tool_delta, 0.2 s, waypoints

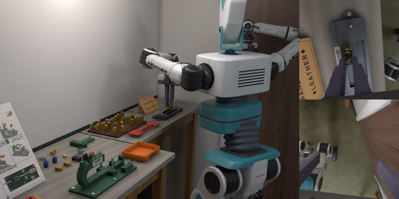R 528 392 2221, 0 100 0, 82 0 57, 128. L 122 581 2223, 0 100 0, 89 0 -46, 14. Base. Camera 632, 1 24 97, 100 -2 0

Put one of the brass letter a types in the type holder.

R500500500 L503500506500500500486 B500500500
